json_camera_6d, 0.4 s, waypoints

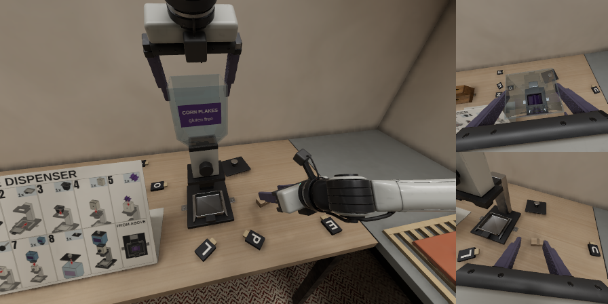R 135 125 541, -27 20 94, 92 -23 31, 58. L -69 -138 401, -11 34 93, 98 -12 16, 123. Base. Camera 561, 0 -80 -59
{"right": {"position": [0.135, 0.125, 0.541], "rotation": [-0.279, -0.953, 0.121, 0.922, -0.230, 0.311], "gripper": 0.058}, "left": {"position": [-0.069, -0.138, 0.401], "rotation": [-0.169, -0.932, 0.320, 0.979, -0.122, 0.162], "gripper": 0.123}, "base": [0.000, 0.000, 0.000]}

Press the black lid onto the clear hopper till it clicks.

{"right": {"position": [0.133, 0.122, 0.546], "rotation": [-0.279, -0.953, 0.122, 0.922, -0.230, 0.311], "gripper": 0.058}, "left": {"position": [-0.069, -0.139, 0.396], "rotation": [-0.170, -0.931, 0.322, 0.979, -0.122, 0.163], "gripper": 0.128}, "base": [0.000, 0.000, 0.000]}
